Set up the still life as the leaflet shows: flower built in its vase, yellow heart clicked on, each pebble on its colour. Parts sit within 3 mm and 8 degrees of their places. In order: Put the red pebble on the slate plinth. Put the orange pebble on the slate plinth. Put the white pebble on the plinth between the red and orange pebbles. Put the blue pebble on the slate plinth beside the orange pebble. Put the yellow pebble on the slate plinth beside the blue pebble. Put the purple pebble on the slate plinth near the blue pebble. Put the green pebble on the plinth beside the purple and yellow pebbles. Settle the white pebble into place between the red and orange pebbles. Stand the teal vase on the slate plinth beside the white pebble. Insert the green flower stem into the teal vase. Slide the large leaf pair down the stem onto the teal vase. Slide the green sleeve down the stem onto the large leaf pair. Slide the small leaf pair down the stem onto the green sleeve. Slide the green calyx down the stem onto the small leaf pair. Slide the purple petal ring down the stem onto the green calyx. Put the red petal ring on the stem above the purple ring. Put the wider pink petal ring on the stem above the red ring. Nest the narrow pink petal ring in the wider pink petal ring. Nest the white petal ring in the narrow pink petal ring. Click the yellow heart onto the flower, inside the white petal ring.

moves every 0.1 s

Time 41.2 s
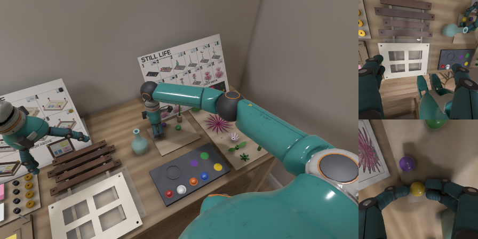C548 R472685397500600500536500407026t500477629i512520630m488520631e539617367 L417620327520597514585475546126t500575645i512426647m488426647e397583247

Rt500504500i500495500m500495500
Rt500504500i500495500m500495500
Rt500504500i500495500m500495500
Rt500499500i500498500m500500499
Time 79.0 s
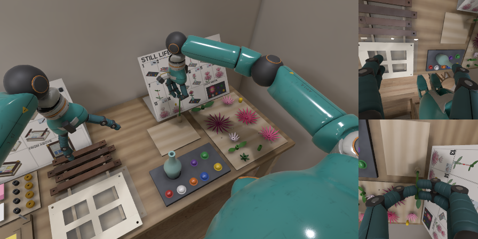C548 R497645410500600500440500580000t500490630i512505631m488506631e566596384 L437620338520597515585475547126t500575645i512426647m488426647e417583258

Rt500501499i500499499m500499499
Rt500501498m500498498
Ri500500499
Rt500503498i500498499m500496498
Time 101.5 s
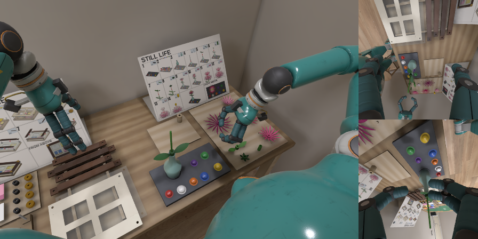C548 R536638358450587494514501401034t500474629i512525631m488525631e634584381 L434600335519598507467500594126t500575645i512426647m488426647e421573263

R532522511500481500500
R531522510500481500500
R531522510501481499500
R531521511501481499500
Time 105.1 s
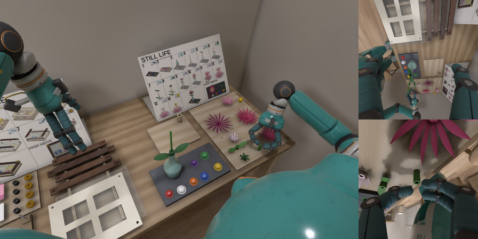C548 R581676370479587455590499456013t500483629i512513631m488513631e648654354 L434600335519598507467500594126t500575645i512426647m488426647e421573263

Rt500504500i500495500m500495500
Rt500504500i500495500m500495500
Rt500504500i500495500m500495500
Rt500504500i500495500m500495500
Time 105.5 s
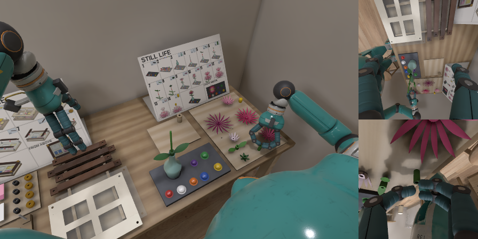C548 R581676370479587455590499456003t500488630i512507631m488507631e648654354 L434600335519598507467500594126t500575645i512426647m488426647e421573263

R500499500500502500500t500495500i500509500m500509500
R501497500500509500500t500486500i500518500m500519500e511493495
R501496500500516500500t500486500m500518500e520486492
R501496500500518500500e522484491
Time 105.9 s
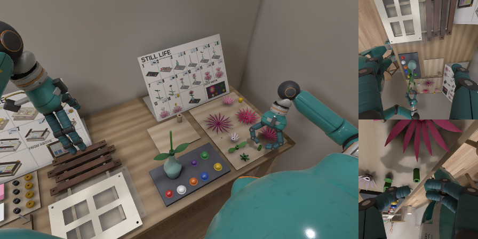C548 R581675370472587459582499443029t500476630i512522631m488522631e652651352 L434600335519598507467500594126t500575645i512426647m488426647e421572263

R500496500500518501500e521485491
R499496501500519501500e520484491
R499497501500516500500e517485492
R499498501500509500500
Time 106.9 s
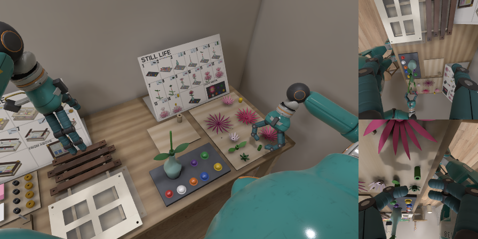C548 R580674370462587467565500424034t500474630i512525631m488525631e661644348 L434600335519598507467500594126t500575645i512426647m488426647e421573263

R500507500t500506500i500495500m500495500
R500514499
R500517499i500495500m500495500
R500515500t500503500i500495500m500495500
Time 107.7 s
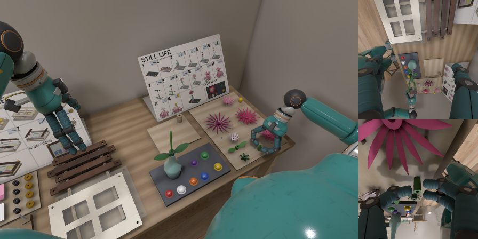C548 R580681370462587467565500424016t500482630i512515631m488515631e661646346 L434600335519598507467500594126t500575645i512426647m488426647e421573263

Rt500504500i500495500m500495500
Rt500504500i500495500m500495500
Rt500504500i500495500m500495500
Rt500502500i500499500m500495500
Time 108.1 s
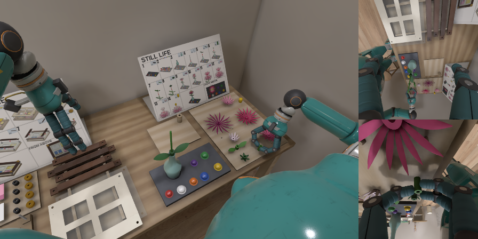C548 R580681370462587467565500424007t500486630i512510631m488509631e661646345 L434600335519598507467500594126t500575645i512426647m488426647e421573263

Rt500499499m500495500
Rt500502498i500497498m500499499
hold
Rt500503499i500496499
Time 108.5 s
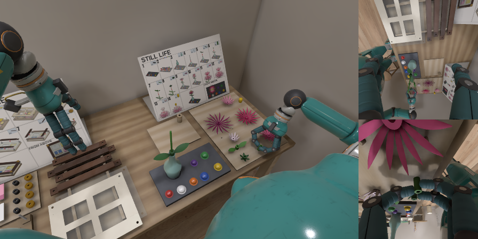C548 R580681370462587467565500424005t500486629i512510631m488507630e661646346 L434600335519598507467500594126t500575645i512426647m488426647e421573263

R500499500
R499496500i500496498
R499492500
R500490501
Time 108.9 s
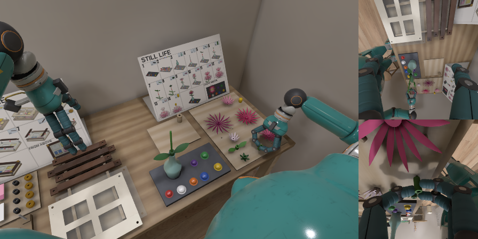C548 R580679370462587467565500424005t500487629i512510632m488507630e661646346 L434600335519598507467500594126t500575645i512426647m488426647e421573263

R500492501
R500496500
R500498499
hold
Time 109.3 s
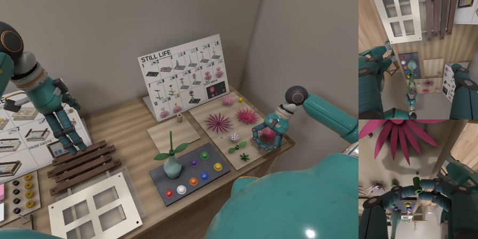C548 R580677370462587467565500424005t500487629i512510631m488507630e661645347 L434600335519598507467500594126t500575645i512426647m488426647e421573263

hold
R500492500
R500483500
R499472500500500499500
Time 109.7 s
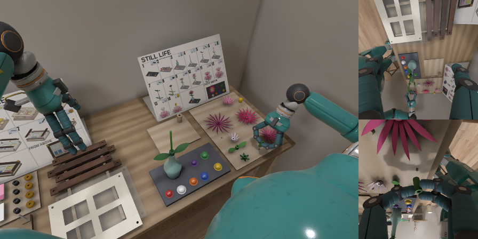C548 R580673370462587467565500424005t500487629i512510631m488507630e661643348 L434600335519598507467500594126t500575645i512426647m488426647e421573263

R497463499499500499500
R494454499499500499500
R492450498498500498500e499461526
R488449496e497455527
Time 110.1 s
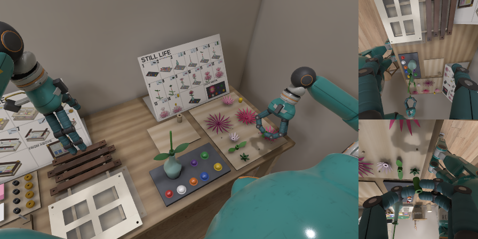C548 R578655370464587466565497424005t500487629i512510631m488507630e660632357 L434600335519598507467500594126t500575645i512426647m488426647e421573263

R484451494498500498500
R477454492i500495497
R470459491499500499500m500499500
R463468488498500499500t500502499
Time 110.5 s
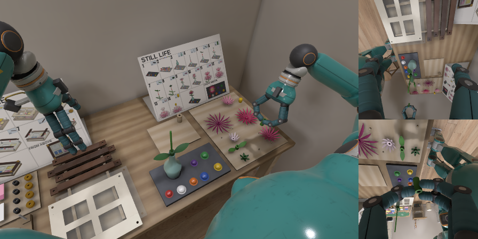C548 R569635366467588465565494424005t500487629i512510631m488507630e652618370 L434600335519598507467500594126t500575645i512426647m488426647e421573263

R457475485498500499500
R453481483499500499500
R451485483499500499500
R451486484499500499500
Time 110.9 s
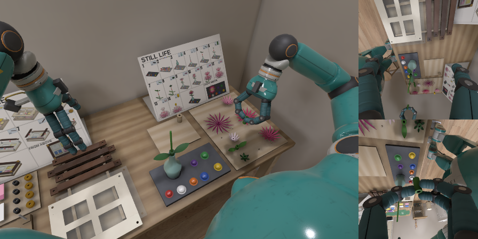C548 R549626360469588464564491424005t500487629i512510631m488507630e631614384 L434600335519598507467500594126t500575645i512426647m488426647e421573263

R452486483499500499500
R452487483499500499500
R452487483499500499500
R452487483499500499500
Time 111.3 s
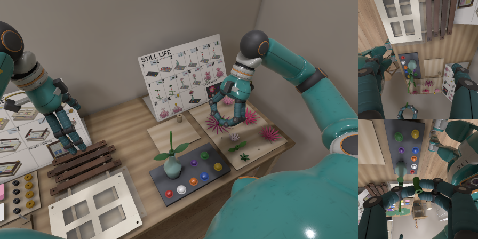C548 R528621353472588462564488424005t500487629i512510631m488507630e605610390 L434600335519598507467500594126t500575645i512426647m488426647e421573263

R452487484499500499500
R452487483499500499500
R452488483499501499500
R456491485499501499500
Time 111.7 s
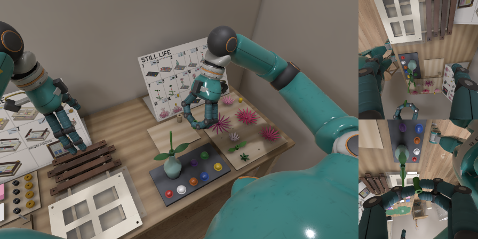C548 R507615346474588461564485425005t500487629i512510631m488507630e581605389 L434600335519598507467500594126t500575645i512426647m488426647e421573263

R463494487e466487491
R473499491500500500500
R483502494
R492502497
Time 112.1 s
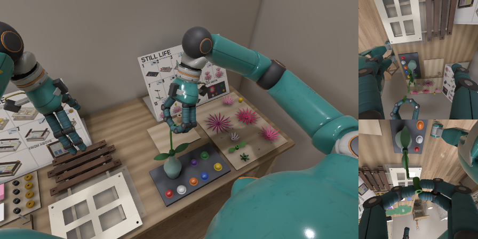C548 R495614342475588460564484425005t500487629i512510631m488507630e570601386 L434600335519598507467500594126t500575645i512426647m488426647e421573263

hold
hold
hold
hold
R497500504
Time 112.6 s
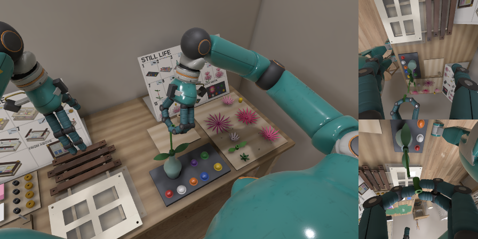C548 R494614342475588460564484424005t500487629i512510631m488507630e569601386 L434600335519598507467500594126t500575645i512426647m488426647e421573263

R494501507499500500500
R494503506
R496505504
hold
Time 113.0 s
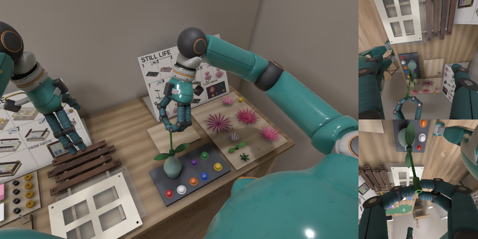C548 R492616344475588459564484425005t500487629i512510631m488507630e569602385 L434600335519598507467500594126t500575645i512426647m488426647e421573263

R500501501
hold
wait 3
R500502500
R500503500
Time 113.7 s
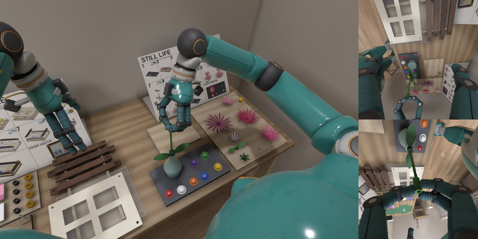C548 R492616344474588460564484425005t500487629i512510631m488507630e569602386 L434600335519598507467500594126t500575645i512426647m488426647e421573263

R500504500
hold
hold
hold
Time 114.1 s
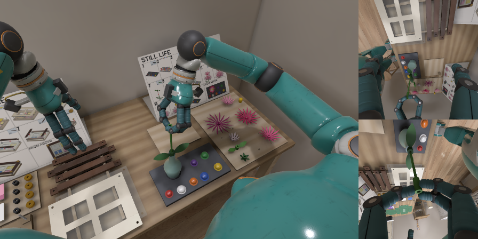C548 R492617344475588460564484425005t500487629i512510631m488507630e569603386 L434600335519598507467500594126t500575645i512426647m488426647e421573263

R500509500
R500518500
R500525500
R500527500
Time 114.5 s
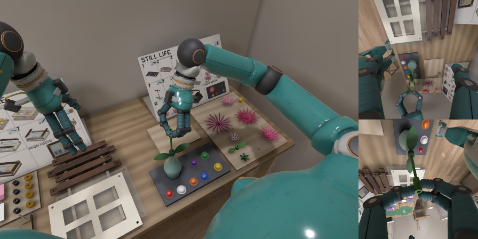C548 R492624344475588460564484425005t500487629i512510631m488507630e570607386 L434600335519598507467500594126t500575645i512426647m488426647e421573263

R500529500
R501529500
R500529500
R500527500
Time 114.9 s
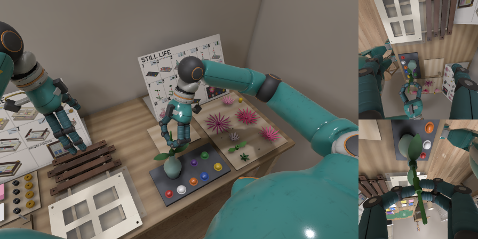C548 R492636344474588459564484425005t500487629i512510631m488507630e573615386 L434600335519598507467500594126t500575645i512426647m488426647e421573263

R500521500
R500514500
R500507500
hold
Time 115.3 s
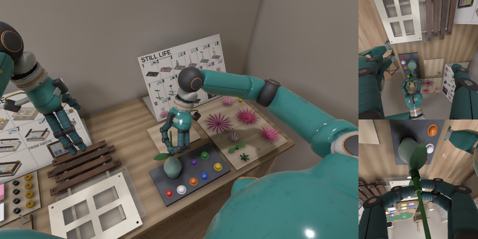C548 R492643344475588459564484425005t500487629i512510631m488507630e574620385 L434600335519598507467500594126t500575645i512426647m488426647e421573263

hold
R500499500t500501500i500496498
R500498500i500499499
Rt500499500i500501500m500501500
Rt500498500i500503500m500502500
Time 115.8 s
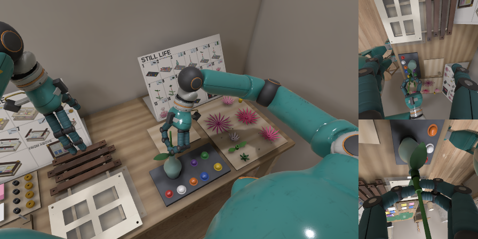C548 R492642344474588459564484425005t500486630i512510631m488507631e574619385 L434600335519598507467500594126t500575645i512426647m488426647e421573263

Rt500496500i500504500m500504500
Rt500495500i500505500m500505500
Ri500507500m500509500
Ri500505499
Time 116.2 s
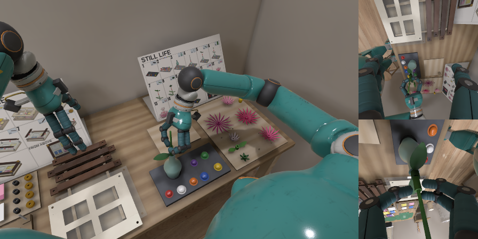C548 R492642344475588459564484425015t500482630i512515631m488513631e574619385 L434600335519598507467500594126t500575645i512426647m488426647e421573263

hold
Rt500501500i500500499m500502500
R500493500t500492500i500508500m500508500
R500482500m500508500
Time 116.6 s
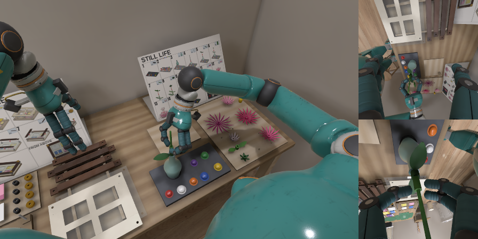C548 R492641344475588459564484425022t500480630i512519630m488519631e574619385 L434600335519598507467500594126t500575645i512426647m488426647e421573263

R500468500t500493500e495477502
R500456500i500503500
R500451500500501500500
R501452500500502499500
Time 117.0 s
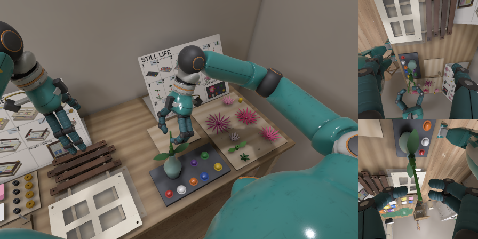C548 R492624344474588460563484424035t500473630i512525631m488525631e571608386 L434600335519598507467500594126t500575645i512426647m488426647e421573263

R510467503501507497500
R522489509501514495500
R529508513501517494500
R531518513501518494500
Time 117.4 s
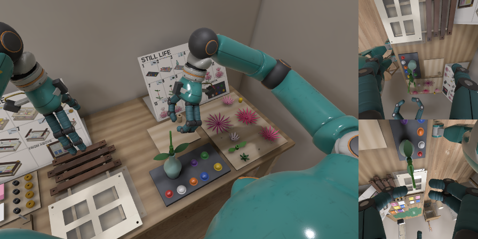C548 R500618348473590466548482414035t500473630i512526631m488525631e577602388 L434600335519598507467500594126t500575645i512426647m488426647e421573263

R529523512501518494500
R527524512501518494500
R527524512501517493500e532504504
R527525512501517493500
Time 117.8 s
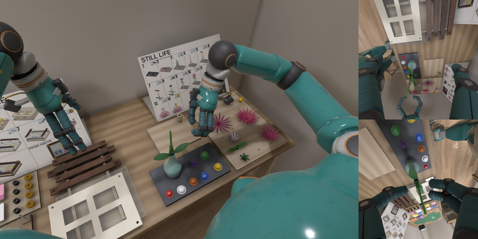C548 R512628353473593475521480404035t500473630i512526631m488525631e591606391 L434600335519598507467500594126t500575645i512426647m488426647e421573263

R527525511501518494500
R527525511501518494500
R527524512501518493500
R526525512501517493500
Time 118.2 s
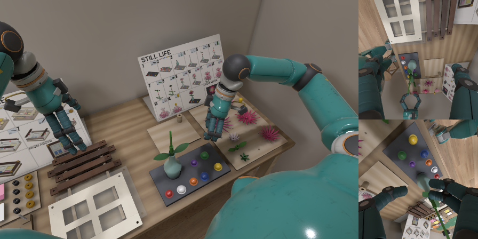C548 R524639358476596483493481402035t500473630i512526631m488525631e604608391 L434600335519598507467500594126t500575645i512426647m488426647e421573263

R526525511501517494500
R526524512501518494500
R527524512501518494500
R527525512502518493500
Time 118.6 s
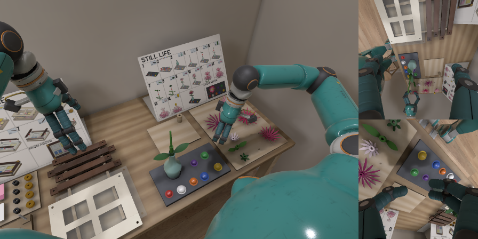C548 R536649363482598490466484407035t500473630i512526631m488525631e616610389 L434600335519598507467500594126t500575645i512426647m488426647e421573263

R526525512502518493500
R526525511501517494500
R526525511501517494500
R526526511501518494500
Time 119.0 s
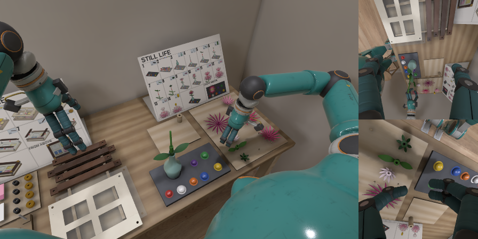C548 R547660368489599496441490420035t500473630i512526631m488525631e626612386 L434600335519598507467500594126t500575645i512426647m488426647e421573263

R525527512501518494500
R523528511502518493500
R518526508502516494500
R512522505501512496500
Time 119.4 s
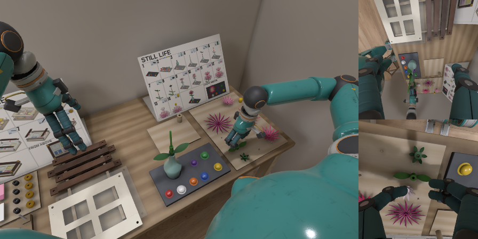C548 R557672372498600500422498438035t500473630i512526631m488525631e632615383 L434600335519598507467500594126t500575645i512426647m488426647e421573263

R506514503500507498500
R502506501500503499500
hold
R500500500
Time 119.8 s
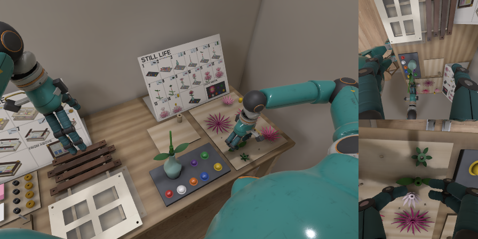C548 R559676373500600500418500443035t500473630i512526631m488525631e633616382 L434600335519598507467500594126t500575645i512426647m488426647e421573263

hold
hold
R500507501t500507500i500495500m500495500
R500513501
R500516501i500495500m500495500
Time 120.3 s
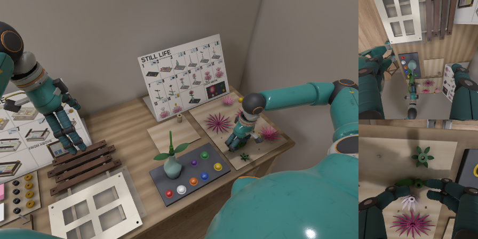C548 R559679373500600500418500443026t500479630i512522631m488522631e633618382 L434600335519598507467500594126t500575645i512426647m488426647e421573263

R500514501t500503500i500495500m500495500
R500509500i500495500m500495500
Rt500502500i500495500m500495500
Rt500503500i500495500m500495500
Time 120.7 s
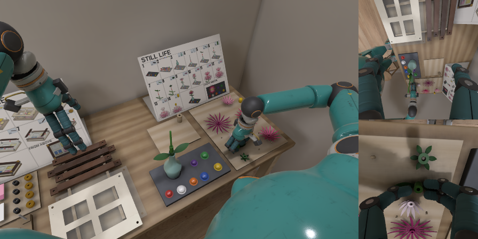C548 R559683373500600500418500443018t500481630i512516631m488516631e633620382 L434600335519598507467500594126t500575645i512426647m488426647e421573263

Rt500503500i500495500m500495500
Rt500504500i500495500m500495500
Rt500504500i500495500m500495500
Rt500504500i500495500m500495500
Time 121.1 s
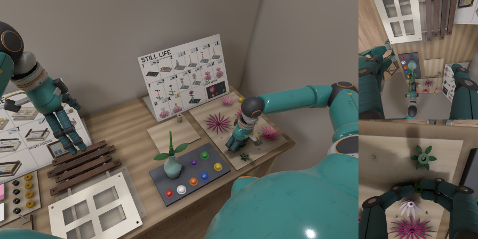C548 R559682373500600500418500443009t500485630i512511631m488511631e633620382 L434600335519598507467500594126t500575645i512426647m488426647e421573263

Rt500504500i500495500m500495500
Rt500499500i500495500m500500499
Rt500501499i500499499m500499499
Rt500502497i500499498m500498498
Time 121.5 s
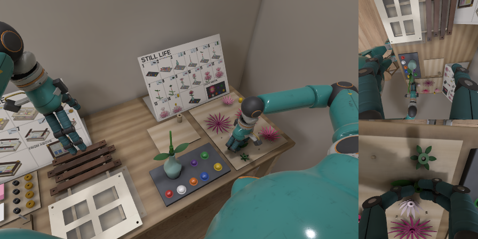C548 R559682373500600500418500443007t500485630i512508631m488510631e633620382 L434600335519598507467500594126t500575645i512426647m488426647e421573263

Rt500503498m500498499
Ri500498499
R500496500m500497499
R500492500
